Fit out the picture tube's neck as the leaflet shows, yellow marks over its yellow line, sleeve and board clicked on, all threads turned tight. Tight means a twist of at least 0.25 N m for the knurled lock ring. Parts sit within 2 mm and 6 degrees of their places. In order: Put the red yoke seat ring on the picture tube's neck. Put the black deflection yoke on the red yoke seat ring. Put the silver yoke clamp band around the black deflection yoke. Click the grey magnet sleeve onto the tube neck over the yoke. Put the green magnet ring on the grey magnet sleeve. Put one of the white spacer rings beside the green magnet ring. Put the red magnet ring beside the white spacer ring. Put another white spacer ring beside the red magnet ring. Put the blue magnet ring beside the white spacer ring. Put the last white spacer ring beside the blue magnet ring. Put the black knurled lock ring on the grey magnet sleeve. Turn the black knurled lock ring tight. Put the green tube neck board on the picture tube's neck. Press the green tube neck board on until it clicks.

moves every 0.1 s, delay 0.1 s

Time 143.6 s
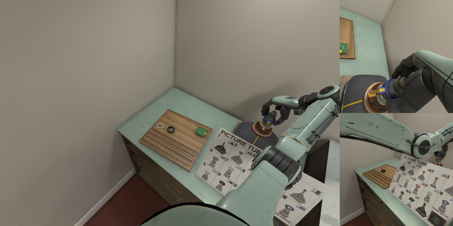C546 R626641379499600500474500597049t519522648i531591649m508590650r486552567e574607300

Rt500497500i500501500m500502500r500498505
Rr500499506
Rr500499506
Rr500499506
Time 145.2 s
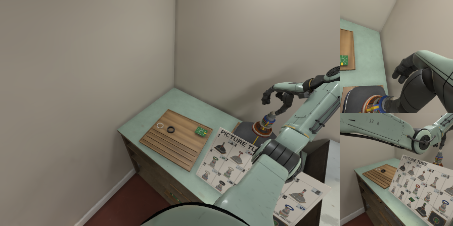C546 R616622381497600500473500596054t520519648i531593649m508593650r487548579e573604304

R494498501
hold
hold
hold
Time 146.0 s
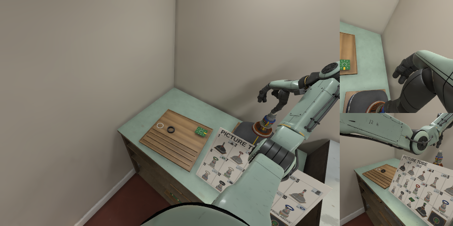C546 R614621381496600499473500596061t519511650i528603652m507579643r487548579e572604304

Rt500480499i493521497m500475453
Rt500486497i494513497m501489469
Rm501499486
Rm501499493
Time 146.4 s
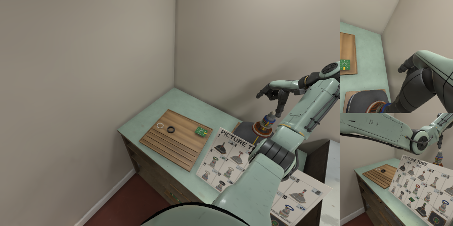C546 R614621381496600499473500596080t519489648i520624649m508553594r487548579e572604304

Rm500500495
R499500500t500505501i499498500
R490500503500500501500t500509501i499495501m500500499
R479500506499500502500t500511501i500493501
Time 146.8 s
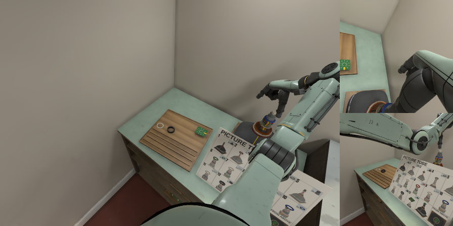C546 R612621382496600499473500596073t519492649i519618651m508553589r487548579e571605305

R466501509499500503500t500511500i500494499
R456501511499500503500t500510500i500496499
R451504511499500503500t500511500i500497498
R451506512499500504500t500509498i500496499
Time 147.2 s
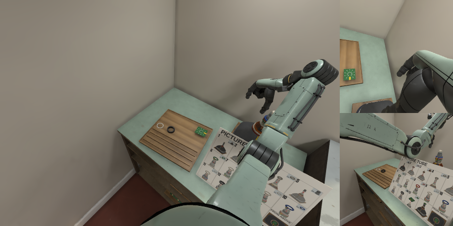C546 R594622386492600498474500596056t519506649i520610650m508553589r487548579e563613308

R452511512499499504500t500510491i500493499
R453515512499499504500t501510485i500490496
R454519512499500505500t500503494i500489490
R455522511499500505500t500501496i500494492
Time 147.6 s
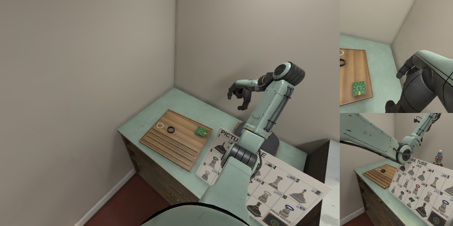C546 R573628392486599496473500596038t520518637i520598646m508553589r487548579e552622310

R456525510499500504500t501501497i501496492
R458527511499500504500t501504495i500500501
R459528511499499504500t500506496i500497502m500500498r500500499
R459528510499499504500t500500499i501498496m500499500r500500501
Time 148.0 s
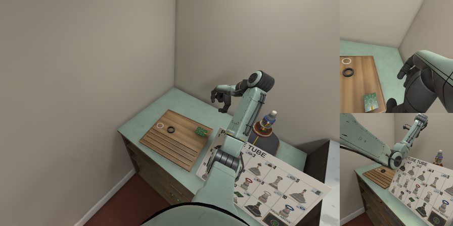C546 R554639397480598495473500596033t521521634i520595642m508553589r487548579e541630310

R458529510499500503500t500501500i500497497m500499500r500501500
R458528510499500503500t500503500i500496498m500500498r500501497
R458528510499500504500t500507499i500494500m500500496r500500496
R459528510500500504500r500500496
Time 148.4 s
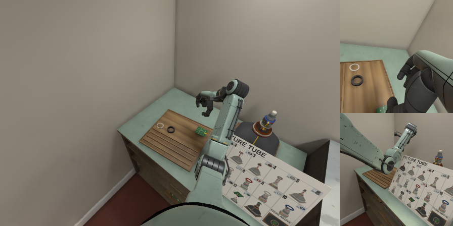C546 R536652401475597492472501596027t521524634i521589638m508552587r487549577e531637308

R459529510500500504500i500497499m500500496r500500497
R459528510499500504500t501500500i500500499m500500496r500500497
R458528510499500503500t500492501i500507498m500500505r500499505
R458528510500500503500
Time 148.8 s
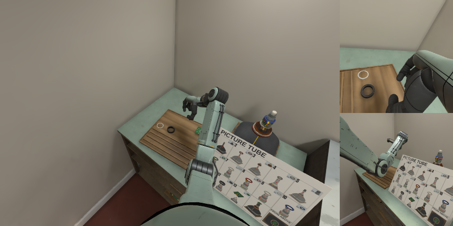C546 R517664406470595491472501596025t521526633i521588637m508552584r487549575e522641307

R458529510500500504500
R458528510500500504500t499498500
R458528510500500504500
R459528510499500504500t500499500
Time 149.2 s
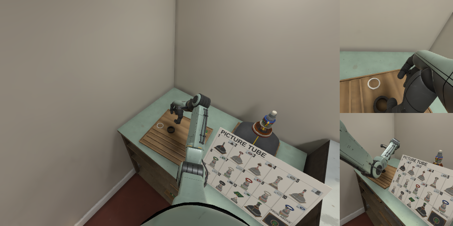C546 R498677410465593489471500596033t520520634i521593636m508552590r487548580e514643306

R460527510499500503500t501500500
R463526510500500503500
R473523507
R485518504501501501500
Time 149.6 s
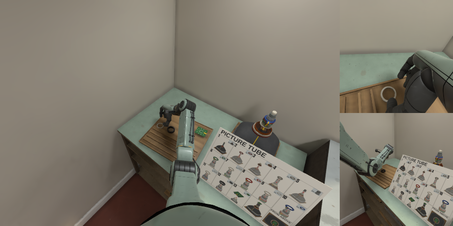C546 R483689414461591487471501596033t521520634i521593636m508552590r487548580e509642308

R494510501
R498503500
R500500500
hold
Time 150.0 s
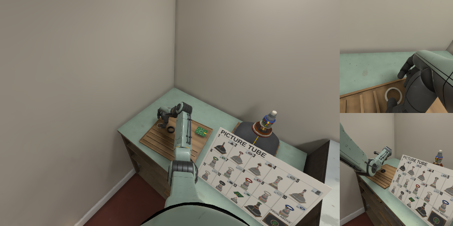C546 R481691415461591488472500596033t521520634i521593636m508552590r487548580e508642308

R501501500
R501508500
R501517499
R500519499500499500500
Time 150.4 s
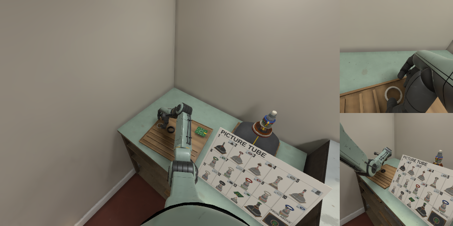C546 R481695414461591488472500596033t521520634i521593636m508552590r487548580e508643308

R500515500
R501512500
R501510499
R500506499i499500500
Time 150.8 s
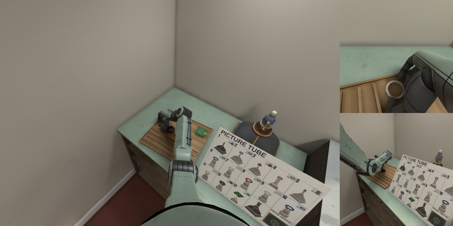C546 R481700415461591489471499596033t522520633i522593635m508552590r487548580e508642309

hold
Rt498499501
hold
R500506499t499501498i500498498
Rt500505495i501495495
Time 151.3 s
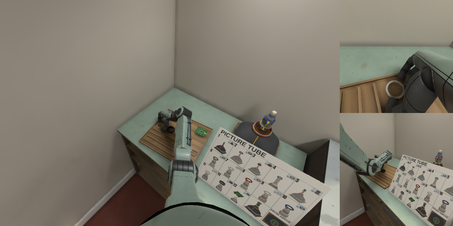C546 R481700415461591489471500596033t522520633i521593635m508552590r487548580e508642309

hold
Ri501496498
Rt500502500i501496500
Ri500495500
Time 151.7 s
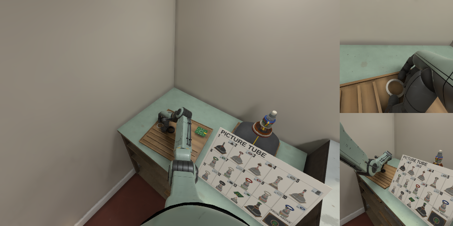C546 R481701414461591488471500596025t522525629i522587630m508552590r487548580e508642308

Rt500502500i500495500
Rt500504500i500495500
Rt500502499i500498499m500500499r500500499
Rt500504499i501497499m500500496r500500497
Rr500500496
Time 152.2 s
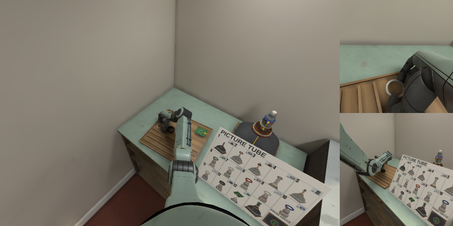C546 R481701414461591488471500596023t522526629i522585631m508552588r487548579e508642308

Rm500500496
Rm500500496r500500496
hold
Rm500500496r500500497
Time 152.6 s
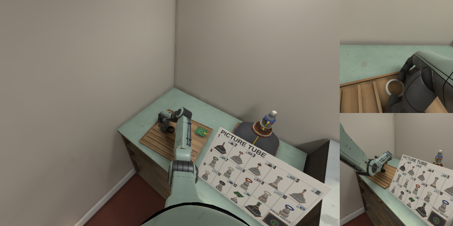C546 R481701414461591488471500596023t522526629i523585631m508552583r487548574e508642308

R499500500m500500496r500501497
R499492500
R500481500m500501498r500501498
R503466500t500501499i500497499m500501500r500501499
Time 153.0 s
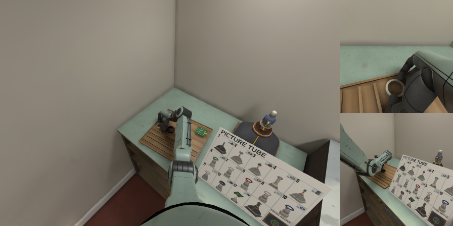C546 R481697414461591488471500596023t522526629i523585631m508552579r487549571e508643308

R507457498500501500500m500500501r500501501
R519457495500502500500m500500502
R531462492499504501500t499502499
R540466491499505501500
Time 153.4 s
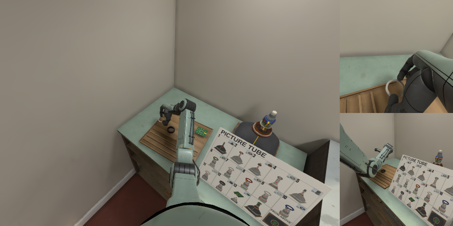C546 R489679412461591490475499597023t523526629i523585631m508553581r487550572e511644306

R543470490499505500500t499503499i500496499
R545472490499505500500t500503499m500500499r500500499
R545473489499505500500m500500498r500500498
R546473489499505500500i501496498
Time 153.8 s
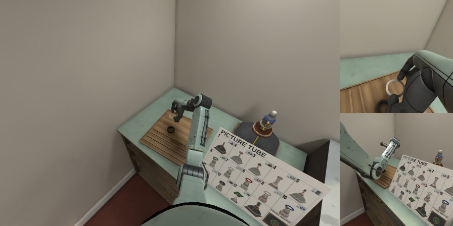C546 R508667408460591494483499599023t522526629i522585631m508553580r487550571e519644304

R546472490499505500500m500500498r500501499
R545471490500505500500
R545472489500506500500
R545473489499506500500
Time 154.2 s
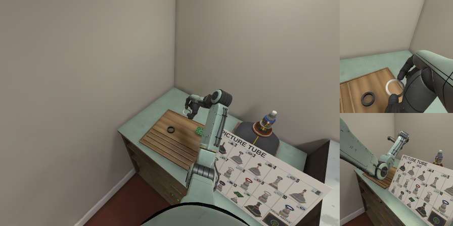C546 R527655403459591497492499600023t522526629i523585630m508553578r487551570e527642304

R545472490499505500500
R545472490499505500500
R545472489499505500500t500502499
R544473489500505500500t500501499i500497499m500500501r500499501
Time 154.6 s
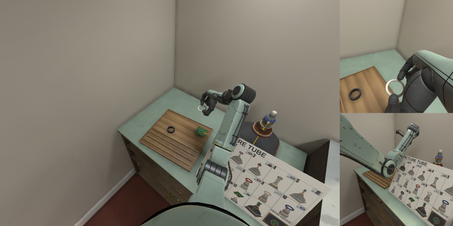C546 R547642398459591500500500600023t522526629i523585630m508553578r487551570e538637305

R544473489500506499500m500500502r500499502
R545475489499506499500m500500503
R546477489499505500500
R548480489500505500500
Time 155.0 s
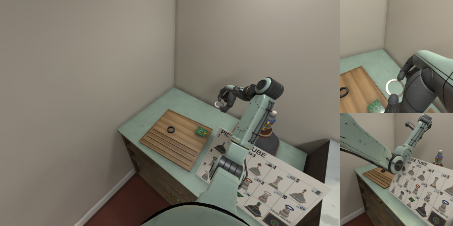C546 R567631393459591503509500600023t523526629i522585630m508553581r487550572e549629305

R549483488500506500500
R550488488500506500500
R551491488500506499500
R551495488500506499500
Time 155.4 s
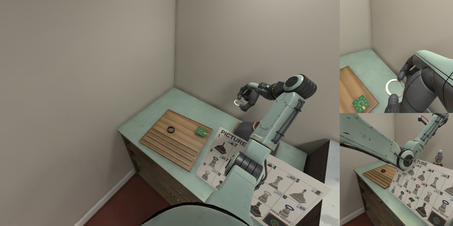C546 R589626388460591507517500599024t523526629i522585630m508553581r487550572e561622303

R551498488500506499500m500500501r500499501
R551500487500506500500t499502499
R551500487500506500500
R550501488500506499500t499503499i500496499m500500499r500501499
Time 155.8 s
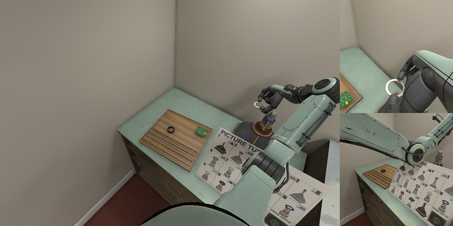C546 R612625383460591510526501597023t522526629i522585630m508553582r487549573e571613298

R546502489500505499500i501496499m500500498r500501498
R532509492500504499500m500500497
R516515497r500501498
R504513500m500500498
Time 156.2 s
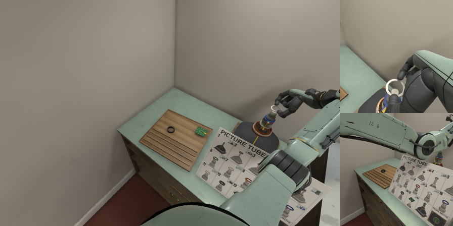C546 R626629379460591512531501595023t522526629i523585631m508553579r487550570e577607296

hold
Rt500502499i500497499
R500500500t500501499m500500502r500499501
R500501500m500500503r500499502
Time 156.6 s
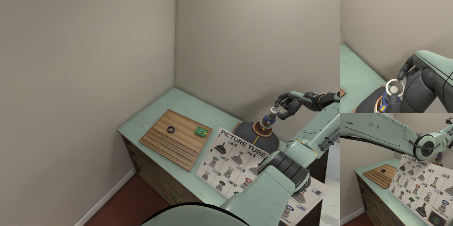C546 R626630379461591512531501595023t522526629i523585631m508553578r487551570e577608296

R499503500501501501500
R498506500502501502500m500500502r500500502
R498515499
R499522499501500501500
